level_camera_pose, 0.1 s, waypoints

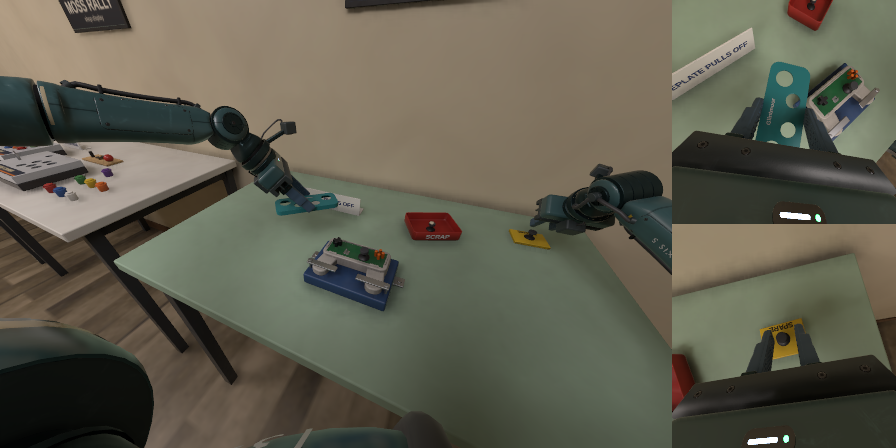R 528 329 463, 25 75 61, 92 1 -38, 30. L -70 256 460, 61 78 17, 27 0 -96, 56. Base. Head 18 35. Camera 390, 0 58 81, 100 0 0
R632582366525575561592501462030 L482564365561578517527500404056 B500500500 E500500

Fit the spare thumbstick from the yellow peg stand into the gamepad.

R631587368524575562593501463030 L482564365561578516525500403047 E500497
